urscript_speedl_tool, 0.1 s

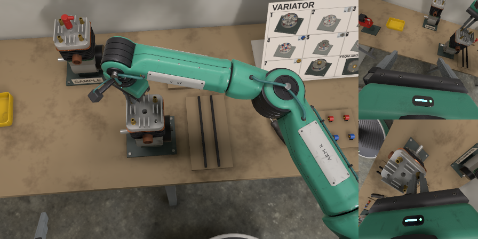R -139 864 406, 0 100 -1, -83 1 56, 9. L -354 750 54, -16 64 76, 98 1 20, 110. Base. Camera 1113, -1 93 37, 100 1 0

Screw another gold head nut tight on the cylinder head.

speedl(in_tool([0.005, 0.003, 0.002, -0.03, -0.07, 2.05]), a=5) # right
rq_move(255) # right
speedl(in_tool([0.000, 0.000, 0.000, 0.00, 0.00, 0.00]), a=5) # left
rq_move(0) # left
set_base([0.000, 0.000, 0.00])
